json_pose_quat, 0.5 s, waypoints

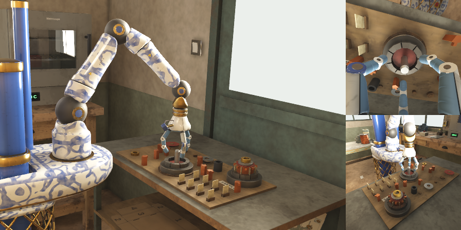R 451 -142 93, 0 0 -100, 32 95 0, 78, tips 0 -47 147, 41 24 147, -41 23 147. Base. Camera -486 -1284 583, 60 76 -23, 79 -61 5
{"arm": {"position": [0.451, -0.142, 0.093], "rotation": [0.001, 0.160, 0.987, 0.000], "gripper": 0.078, "thumb": [0.000, -0.047, 0.147], "index": [0.041, 0.024, 0.147], "middle": [-0.041, 0.023, 0.147]}, "base": [0.000, 0.000, 0.000]}

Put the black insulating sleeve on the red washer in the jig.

{"arm": {"position": [0.541, -0.202, 0.117], "rotation": [0.001, 0.193, 0.981, 0.000], "gripper": 0.079, "thumb": [0.000, -0.048, 0.147], "index": [0.042, 0.024, 0.147]}}
